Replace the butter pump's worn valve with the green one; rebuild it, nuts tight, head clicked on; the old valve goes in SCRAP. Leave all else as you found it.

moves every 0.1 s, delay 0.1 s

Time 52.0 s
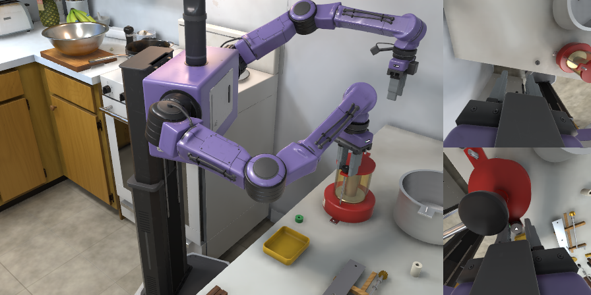C530 R587667501500600500536499407032e524640453 L640642572500600500435500424040e570589618

R500500500500570500500
R499500500500550500500
R499500500500527500500
hold
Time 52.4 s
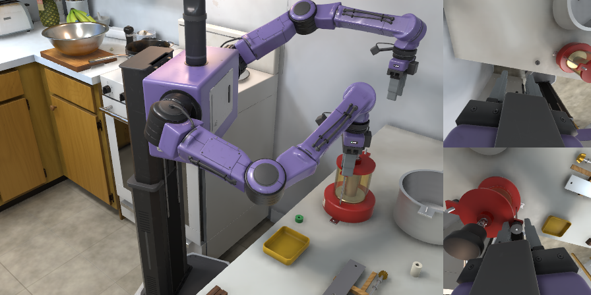C530 R587667501500600500472500404032e524644455 L640642572500600500435500424040e570589618

hold
hold
R500500500500498500468
R500500500500493500500
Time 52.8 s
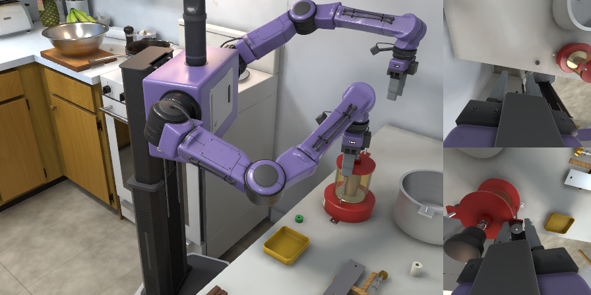C530 R587667501500600499471500404028e524644455 L640642572500600500435500424040e570589618

R500500500500474500500
R500500499500453500500
R500500499500436500500
R500500499500428500500
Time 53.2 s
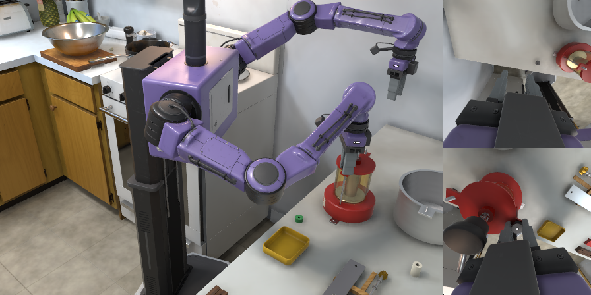C530 R587667501500600500504500400024e524643454 L640642572500600500435500424040e570589618

R500500499500425500500
R500500498500424500500
R500500498500424500500
R500500498500425500500e499484494
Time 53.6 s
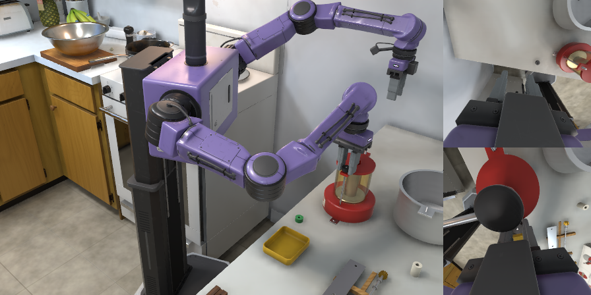C530 R587667501500600500585500447024e523636451 L640642572500600500435500424040e570589618

R501500498499425500500
R501500498499424500500
R501500498499424500500
R501500498499424500500
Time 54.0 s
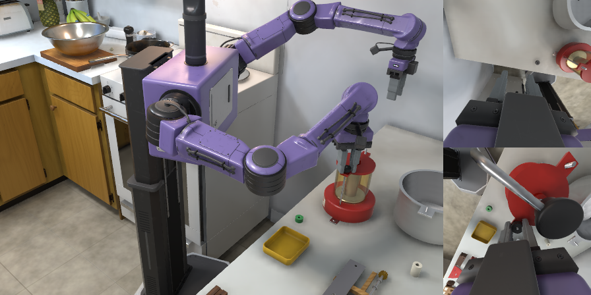C530 R587667501500600500598500521024e523632450 L640642572500600500435500424040e570589618

R501500498500425500500
R501500498500424500500
R501500498500424500500e499486498
R501500498500424500500
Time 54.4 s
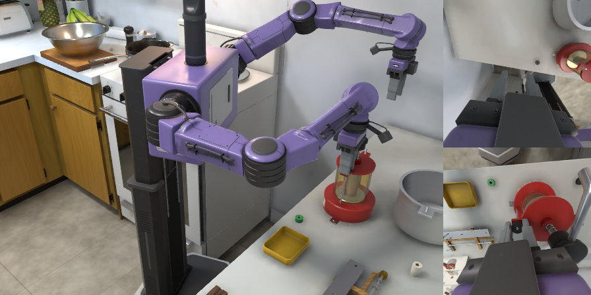C530 R586667501500600500536500593024e523624448 L640642572500600500435500424040e570589618

R501500499500425499500
R501500499500425499500
R501500499500424499500
R501500499500424500500
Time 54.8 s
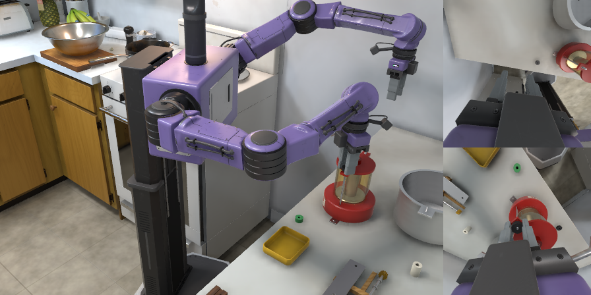C530 R586667501500600500452500588024e522619448 L640642572500600500435500424040e570589618

R501500499500424500500e498487500
R501500499500425500500
R501500499500425500500
R501500499500425500500
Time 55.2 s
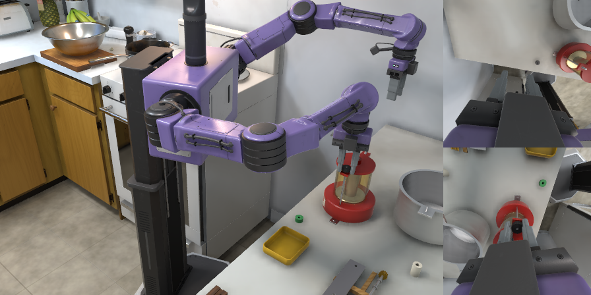C530 R586667501500600499402500518024e522615448 L640642572500600500435500424040e570589618

R501500499500425500500
R501500499500425500500e499491501
R501500499500425500500
R501500499500425500500
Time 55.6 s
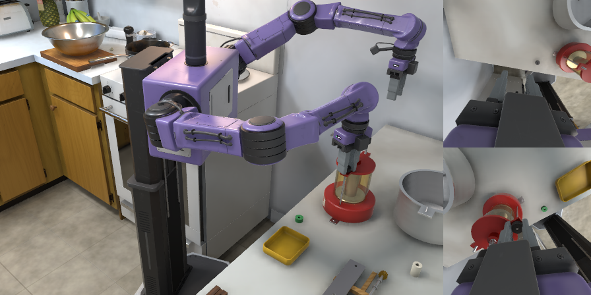C530 R587666501500600500423500436024e521611448 L640642572500600500435500424040e570589618

R501500499500425500500
R501500499500429500500
R501500499500449500500
hold
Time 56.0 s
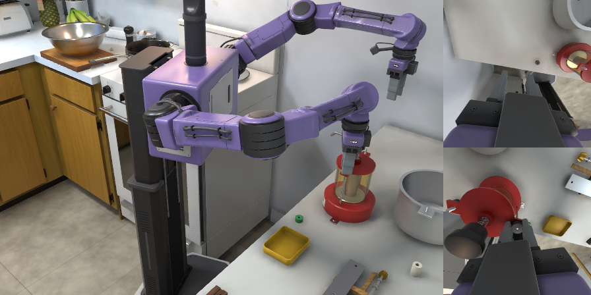C530 R587666501500600500494500400024e521608449 L640642572500600500435500424040e570589618

hold
R500500499500498500500
hold
hold
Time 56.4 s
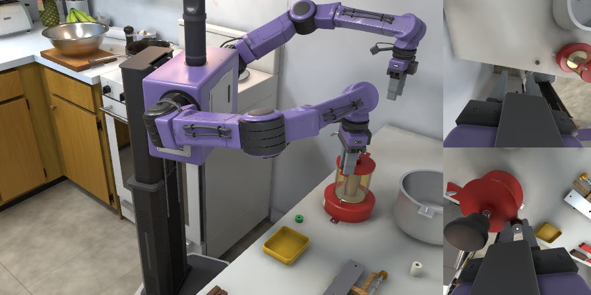C530 R587666501500600500502500400024e521607449 L640642572500600500435500424040e570589618

R500500499500502500510
R500500499500506500508
R500500499500526500500e501506499
R500500500500547500500
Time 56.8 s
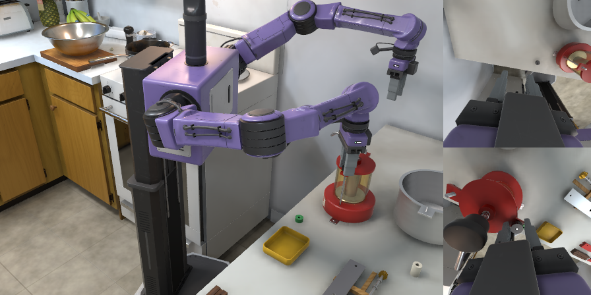C530 R587666501500600500493500400032e521608449 L640642572500600500435500424040e570589618

R500500500500564500500
R500501500500572500500
R500500500500574500500
R500500500500575500500e502511499
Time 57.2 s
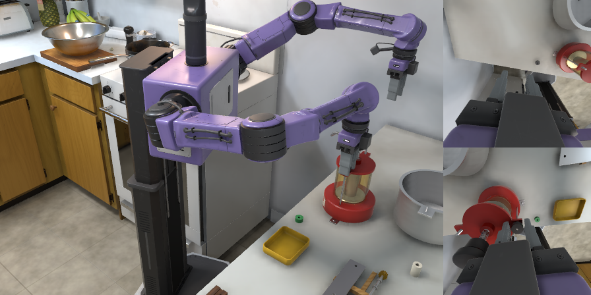C530 R587667501500600499425500434032e521611449 L640642572500600500435500424040e570589618

R500500500500575500500
R500500500500575500500
R500500500500575500500
R500500500500575500500e500513498
